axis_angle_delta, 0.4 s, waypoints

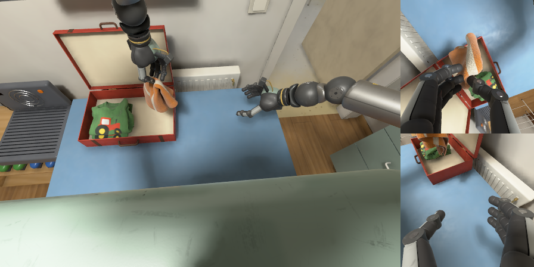R 530 -220 207, 40 64 -66, 88 -47 7, 84, tips 0 -53 145, 23 48 147, 0 48 146, -23 48 147. L 579 121 323, 0 0 -100, -83 56 0, 4, tips 0 8 144, 23 -18 147, 0 -14 147, -23 -18 147. Base. Head -5 64. Camera 117 -7 804, 44 -4 -90, -8 -100 0

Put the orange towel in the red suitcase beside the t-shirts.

right position: -3.3 6.5 4.9; rotation: 0.92 -0.29 -0.27 18.7; gripper: 8.1; thumb: 0.0 0.3 0.0; index: 0.0 -0.1 0.0; middle: 0.0 0.0 0.1; ring: 0.0 0.0 0.0
left position: -0.8 -6.2 0.5; rotation: 0.02 -0.01 1.00 13.8; gripper: 0.0; thumb: 0.0 -0.5 -0.2; index: 0.0 0.0 0.0; middle: 0.0 0.9 -0.3; ring: 0.0 0.0 0.0
base: 0.0 0.0 0.0
